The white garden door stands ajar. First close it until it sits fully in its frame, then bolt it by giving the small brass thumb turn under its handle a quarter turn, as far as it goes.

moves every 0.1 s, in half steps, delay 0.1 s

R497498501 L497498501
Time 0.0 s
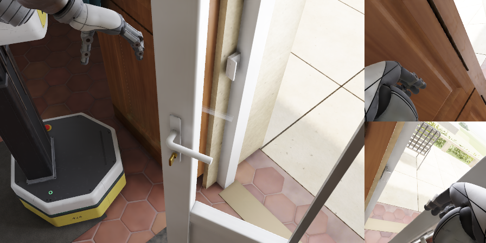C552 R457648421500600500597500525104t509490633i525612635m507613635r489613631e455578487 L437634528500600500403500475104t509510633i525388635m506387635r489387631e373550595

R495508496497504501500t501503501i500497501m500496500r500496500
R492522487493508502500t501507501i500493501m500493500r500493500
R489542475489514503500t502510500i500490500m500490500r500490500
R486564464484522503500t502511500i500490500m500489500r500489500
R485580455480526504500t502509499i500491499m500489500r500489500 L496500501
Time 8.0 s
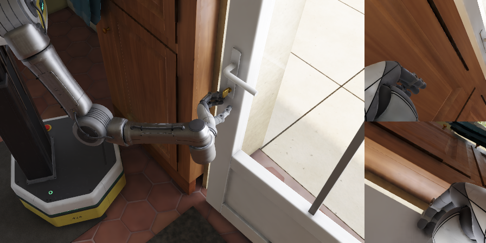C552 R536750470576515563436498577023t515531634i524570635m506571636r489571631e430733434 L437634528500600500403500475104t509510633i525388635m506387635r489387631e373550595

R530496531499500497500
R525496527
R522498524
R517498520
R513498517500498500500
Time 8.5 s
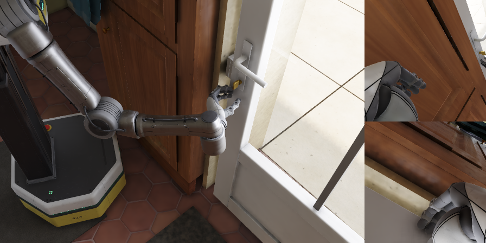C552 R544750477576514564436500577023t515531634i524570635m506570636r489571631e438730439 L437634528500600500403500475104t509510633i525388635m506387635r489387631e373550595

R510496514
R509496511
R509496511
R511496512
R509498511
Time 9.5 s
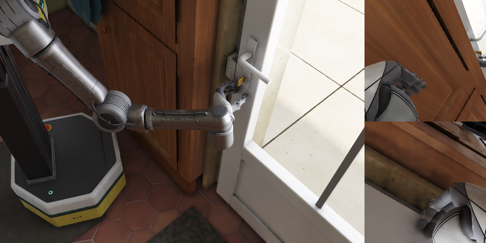C552 R550750482575514564435499576022t515531634i524570635m506570635r489571631e444726442 L437634528500600500403500475104t509510633i525388635m506387635r489387631e373550595

hold
hold
R497496501
R496494501
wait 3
R501498504
R504498508
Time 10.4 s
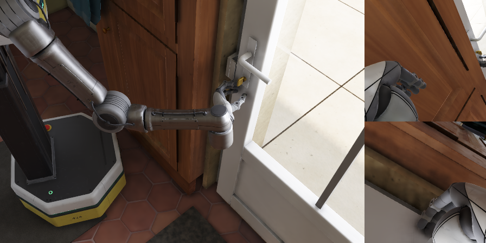C552 R549750482575514564435499576022t515531634i524570635m506570636r489571631e444727442 L437634528500600500403500475104t509510633i525388635m506387635r489387631e373550595

R505498510
R507498511
R511496512
R499498502
Rm500501501
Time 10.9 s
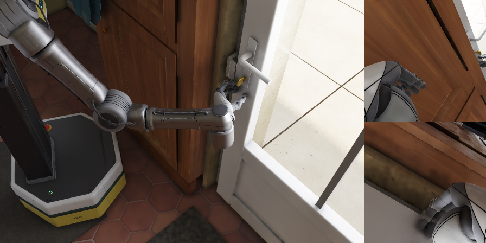C552 R550750483575514565435499576022t515531634i524570635m506570634r489571631e445726443 L436634527500600500403500475104t509510633i525388635m506387635r489387631e373550595

R499498502 L499500504
hold
R499496504m501502502
L496498501
R497496501
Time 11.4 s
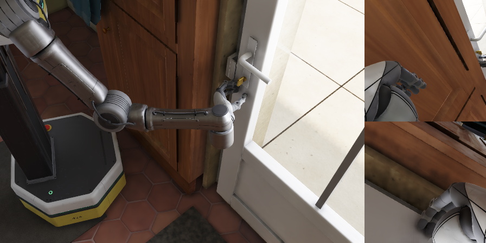C552 R550750483575514564435499576022t515531634i524570635m506569635r489571631e445726443 L437634527500600500403500475104t509510633i525388635m506387635r489387631e373550595

R488494492m500503502
R475490481498502499500
R457474465m500501500
R447452456m500499499
R455424458
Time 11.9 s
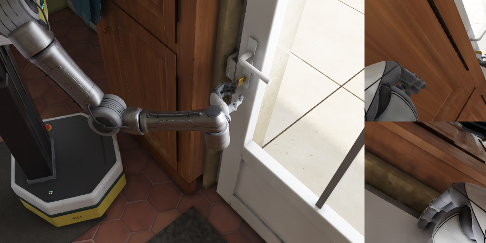C552 R545748479576514563436500577023t515531634i524570635m507572637r489571631e439730440 L437634528500600500403500475104t509510633i525388635m506387635r489387631e373550595

R471406472
R490408486
R501420498501500498500
R507440504
R508458507
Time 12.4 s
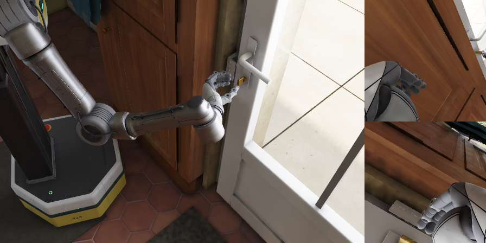C552 R539727472576515563436501577023t515531634i524570635m507571636r489571631e434730433 L437634528500600500403500475104t509510633i525388635m506387635r489387631e373550595

R504478506
hold
hold
R501512504
R504528508
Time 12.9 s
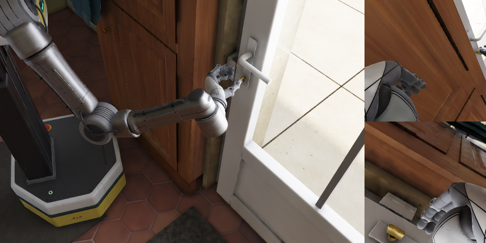C552 R541722473576514563436501577023t515531634i524570635m507571636r489571631e436729433 L437634527500600500403500475104t509510633i525388635m506387635r489387631e373550595

R512538514
R519536521t500502500i500498500m500497500r500498500
R520526521500500500500t501505500i500495500m500494500r500495500
R517516518t501505500r500495500
R509504511t501505500i500495500m500494500r500495500
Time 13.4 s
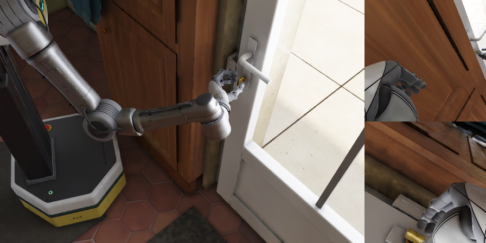C552 R545730476576513564436500577019t516533634i524568636m507568636r489569631e438729436 L437634528500600500403500475104t509510633i525388635m506387635r489387631e373550595

Rt501504500i500495500m500494500r500495500
Rt501504500i500495500m500494500r500495500
Rt501504500i500494500m500499499r500495500
Rt501504500i500499500r500495500
R498498499502500501500t500502500i500500499r500495500
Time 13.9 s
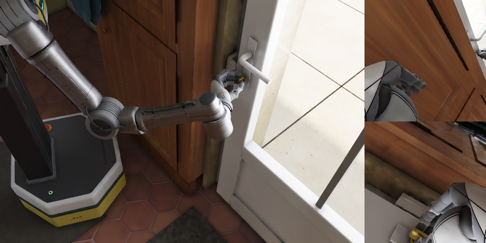C552 R546731478576514563436500577006t517539634i525562636m507562637r489561631e440728437 L436634528500600500403500475104t509510633i525388635m506387635r489387631e372550595

R499498502508500507500t501514495i499490496m499492498r500494500
R501498503517500514500t503527487i497481492m499488495
R499498502523500520500t505537480i496475489m499484494
R499498502528500524500t504536481m499484493
R500498500530500524500t504535481
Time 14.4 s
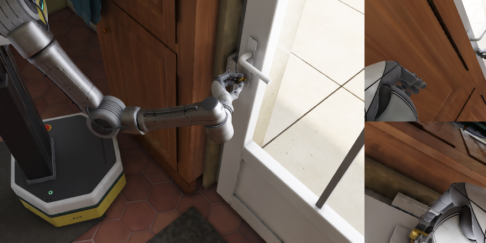C552 R546731478575514565437486576002t517542634i525560635m507562636r489554632e441728438 L437634528500600500403500475104t509510633i525388635m506387635r489387631e373550595

R500498500530500524500t504536480
R499498502528500524500t504536481
R499498502528500524500t504535481
R499498502530500524500t504535481
R497498501530502524500t504535481
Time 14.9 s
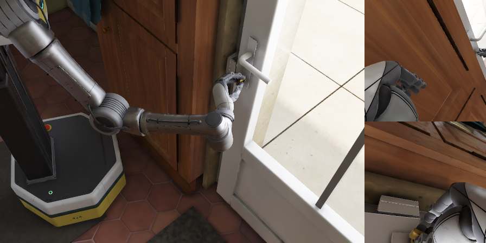C552 R547731478572512569443453568002t517542634i523560635m507561636r489554632e442727441 L437634527500600500403500475104t509510633i525388635m506387635r489387631e373550595

R497498501530502524500t504536480
R499498502530500524500t504536480i498478489
R499498502529500526500t504536481
R497498501527500526500t503536481
R497498501528500524500t503536481m499486493
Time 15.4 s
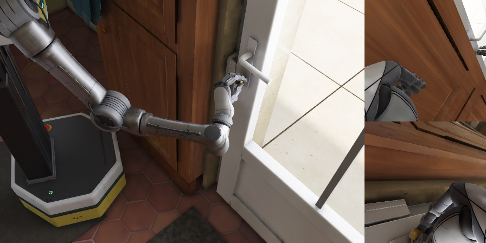C552 R547732478569509572457425551002t517542634i523559635m507561636r489554632e442729444 L437634528500600500403500475104t509510633i525388635m506387635r489387631e373550595

R497498501530500524500t503536481
R497498503530502524500t503536481
R497496503528502524500t503536481
R497498503528500524500t503536481
R497498503530500524500t503536481
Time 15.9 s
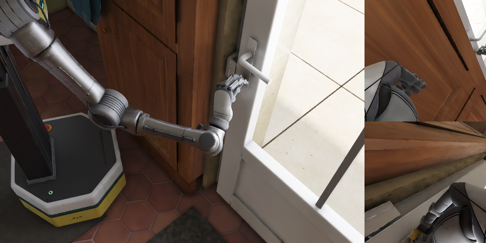C552 R547732477568505573476407529002t517542634i522559635m508560636r489554632e439731449 L437634527500600500403500475104t509510633i525388635m506387635r489387631e373550595

R497496503530500524500t503536481i499479490
R497496503530500524500t503536481
R497496503530500524500t503537481m498486493
R497496503530500524500t503537481
R497496503528500524500t502537480i500479490
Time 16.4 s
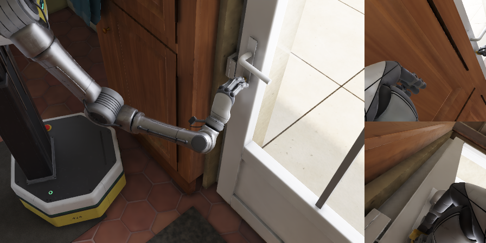C552 R547732477567500574498400502002t517541634i521559635m508560636r489554632e434735454 L437634527500600500403500475104t509510633i525388635m506387635r489387631e372550595

R497496503528502524500t502537480
R499496504526502523500t502537480
R498496506522500518500t502537480i499481491
R498496506513500511500t502537480m498484492
Rt502537480i499482491
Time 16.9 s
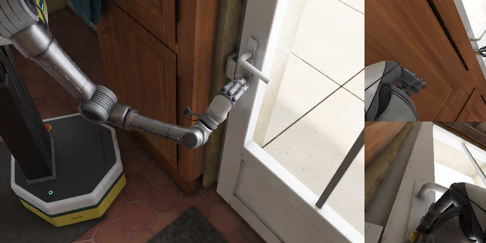C552 R547732477567496574518404479003t517541634i522557635m508562636r489554632e428739460 L437634528500600500403500475104t509510633i525388635m506387635r489387631e373550595

Rt502537480m498483491
Rt502537480
Rt502538481i502481491m498484492
R499498504506500506500t502538480
R499498504511500510500t501538480
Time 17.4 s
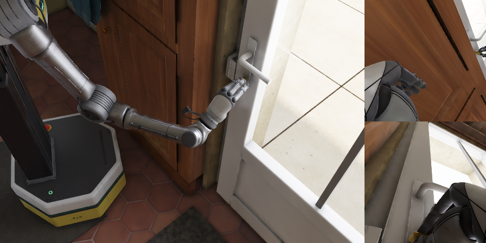C552 R547732477568496574520405477003t517540634i520557634m508561636r489554632e428739460 L437634527500600500403500475104t509510633i525388635m506387635r489387631e373550595

R498496506517500514500t501538480i499484492
R498496506520500517500t501538480i499484493m498483491e483508507
R498496506518500516500t501538481
R498496506515500513500t501538480i500483492
R498496506510500507500t501538480i498488494m501480490
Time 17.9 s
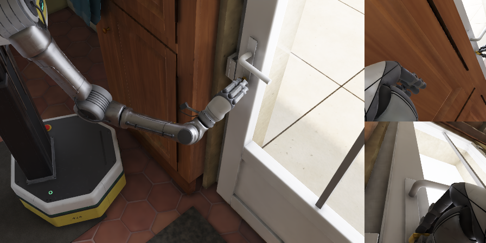C552 R547732477568494573530411465004t517540634i524556634m505564637r489554632e424741462 L437634527500600500403500475104t509510633i525388635m506387635r489387631e373550595

R496494507505500504500t500538480m503482491
Rt500537481i498485493
Rt500537481i497487494m500479490
R496496501500500500500t500537481m498478489
Rt500537481m496477488
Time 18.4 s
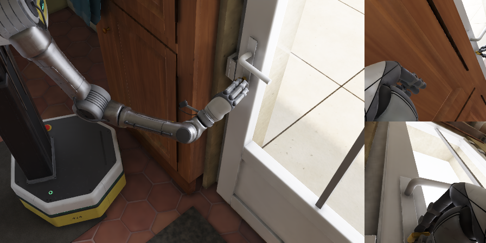C552 R547732477569493572533414460004t517541633i525557635m509565637r489554632e422741463 L437634527500600500403500475104t509510633i525388635m506387635r489387631e372550595

Rt500537481
R497496503t500537481m494477488
Rt500537481
Rt500536483i498488495m498481491
R497496503500498500500t499518494i499494498m501489496
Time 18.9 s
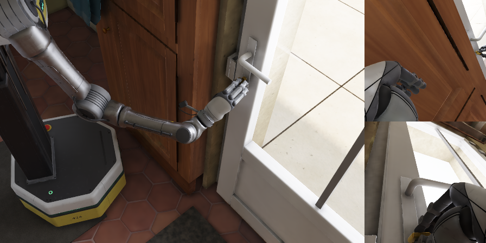C552 R547732477569493572533414461004t517541633i525557635m505565637r489554632e423741463 L437634527500600500403500475104t509510633i525388635m506387635r489387631e373549595

R498494508497498497500t500499500i499500500m502500500
R498492508495498496500i499501500m501500500r500501500
R498494508493498496500m501501500
R498494508492500493500t500501500i500501500m501501500r500502500
R496496505490500491500t500500499i500502500m500502500r500503500
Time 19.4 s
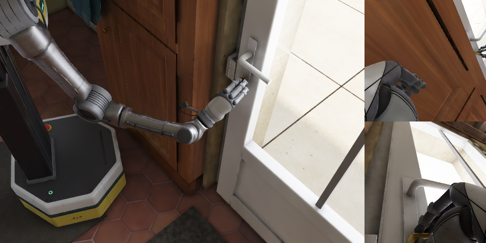C552 R547732477568494573531412464008t516538634i525558635m508566638r489554632e424741462 L437634527500600500403500475104t509510633i525388635m506387635r489387631e373549595

R491496501490500491500t499496499i500507500m500505499r500506500
R485496493490500493500t499492499i500511500m499506498r500512500
R475496481492500493500t498488500i500513500m499507498r500516500
R460496468492500493500t498489501i500513501m499508499r500517500
R447498456494500494500t498490501i500512501m499509500
